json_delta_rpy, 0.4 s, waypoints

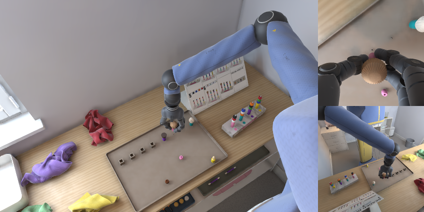R 728 -280 77, 1 1 -100, -72 -70 -1, 8, tips 0 -15 176, 15 16 178, -15 14 178. Base. Camera 133 215 1258, 50 -36 -79, -64 -77 -6

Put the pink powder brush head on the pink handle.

{"arm": {"position": {"x": 1.0, "y": 0.4, "z": 3.2}, "rotation": {"roll": -0.1, "pitch": 0.2, "yaw": 0.0}, "grip": 0.00, "thumb": {"thumb_x": 0.0, "thumb_y": 6.0, "thumb_z": -3.0}, "index": {"index_x": 0.0, "index_y": -6.0, "index_z": -2.0}, "middle": {"middle_x": 0.0, "middle_y": -4.4, "middle_z": -1.2}}, "base": {"forward": 0.0, "left": 0.1, "turn_left": 0.0}}
